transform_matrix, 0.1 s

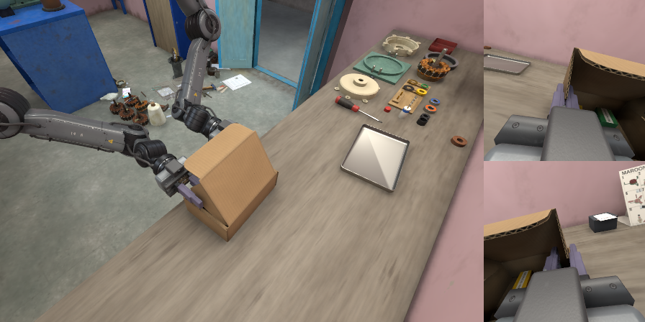R 555 -99 897, 100 -4 -4, -4 -100 -3, 22. L 555 99 897, 100 4 -4, 5 -100 3, 6. Base. Camera 814 -288 1409, -39 51 -77, 78 62 2
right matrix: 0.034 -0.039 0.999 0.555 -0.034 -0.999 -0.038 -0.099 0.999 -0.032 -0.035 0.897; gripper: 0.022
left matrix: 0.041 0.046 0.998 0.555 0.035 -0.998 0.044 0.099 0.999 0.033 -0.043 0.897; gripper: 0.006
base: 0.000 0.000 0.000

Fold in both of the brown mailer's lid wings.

right matrix: 0.040 -0.026 0.999 0.533 -0.020 -0.999 -0.025 -0.102 0.999 -0.019 -0.040 0.899
left matrix: 0.033 0.045 0.998 0.554 0.034 -0.998 0.044 0.099 0.999 0.033 -0.035 0.898; gripper: 0.000
